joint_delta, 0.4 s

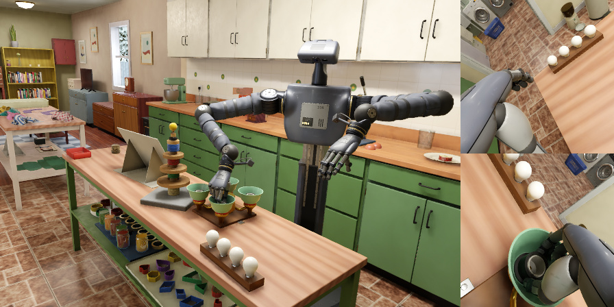R joints 62 66 -94 114 -152 51 -105, 496 -295 96, 0 0 -100, 100 -4 0, 22, tips 15 22 124, 15 74 124, 7 45 63, -10 43 56, -22 42 51. L joints 107 47 -107 104 83 -49 28, 573 142 317, 0 0 -100, -83 56 0, 96, tips 15 22 117, 21 -116 118, 4 -117 119, -12 -117 116, -28 -112 97. Torso joints 746. Base. Camera 1722 190 663, -91 -34 -26, -36 93 3

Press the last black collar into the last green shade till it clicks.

R505499501498510502493501t500499500i500502500m500500500r500500500l500500500 Lt501500500i500500500m500500500r500500500l500498498 B500500500
